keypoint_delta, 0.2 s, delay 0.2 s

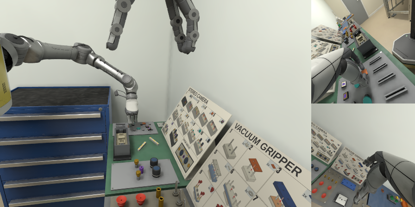R -10 11 342, 0 100 0, 98 0 19, 104, tips 9 -10 133, 25 112 135, 7 113 135, -11 113 131. L -127 481 1001, 0 100 0, -21 0 98, 4, tips 17 -36 122, 19 -65 124, 7 -47 71, -11 -45 62. Base. Camera 509, 1 32 95, 100 -4 0

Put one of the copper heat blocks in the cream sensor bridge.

R500500500 L495460473501499496500499505t501490496i501510495m500499498r500499499 B500500500
